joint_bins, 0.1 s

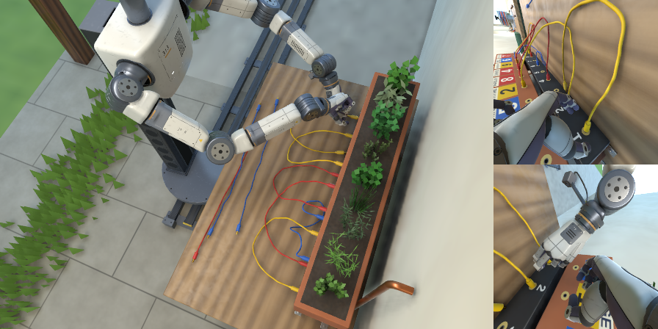R joints 54 4 -54 63 43 -41 -59, 726 72 166, 71 -4 -70, 6 100 0, 16, tips 17 25 106, 17 68 108, 6 43 74, -10 40 66, -21 39 60. L joints 52 29 -65 64 72 -34 -96, 721 154 62, 76 12 -64, 10 95 29, 65, tips 15 -6 124, 23 -87 125, 7 -87 125, -10 -40 66, -21 -39 59. Torso joints 780. Base. Camera 746 -736 1422, -23 37 -90, 94 32 -10

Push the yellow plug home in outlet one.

128 128 128 128 128 128 128 43 128 128 128 128 128 128 128 128 128 128 128 128 128 128 128 126 130 126 133 117 132 132 114 128 125 128 128 130 128 128 132 128 128 128 128 128 128 128 128 128 128 128
